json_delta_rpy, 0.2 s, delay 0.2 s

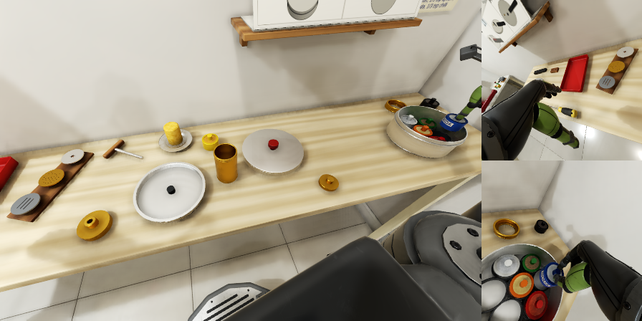R 232 -841 110, 2 -4 -100, 18 -98 5, 3, tips 16 33 124, 16 57 126, 7 45 63, -10 43 56, -22 42 51. L 383 423 197, 3 1 -100, -89 -46 -3, 96, tips 15 12 123, 21 -106 124, 4 -106 125, -13 -107 122, -28 -104 102. Base. Camera 89 -35 454, 59 -29 -75, -44 -90 0

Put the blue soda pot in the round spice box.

{"right": {"position": {"x": -0.3, "y": 0.1, "z": -10.8}, "grip": 0.00, "thumb": {"thumb_x": -1.1, "thumb_y": 0.2, "thumb_z": -0.4}}}
